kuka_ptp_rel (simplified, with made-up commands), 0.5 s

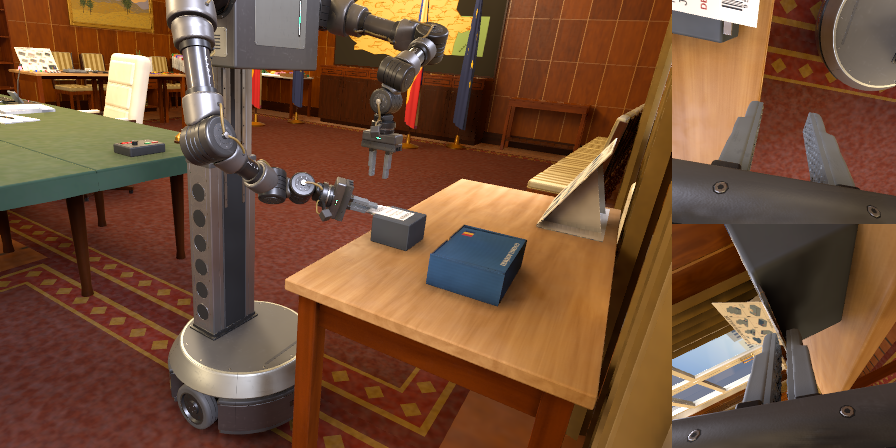R joints 25 18 -97 80 45 -11 -42, 466 21 76, 77 60 -23, -28 -1 -96, 7. L joints 80 16 -113 107 -68 -16 89, 420 123 152, 0 0 -100, -100 0 0, 36. Torso joints 898. Base. Camera 1046 -1055 469, -51 79 -35, 82 56 7

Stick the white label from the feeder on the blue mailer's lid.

R: PTP_REL {A1 0.09, A2 -0.04, A3 0.04, A4 -0.13, A5 -0.13, A6 -0.03, A7 0.15}
R: GRIP(0.4)
L: PTP_REL {A1 0.01, A2 0.03, A3 0.02, A4 -0.23, A5 0.06, A6 0.17, A7 -0.26}
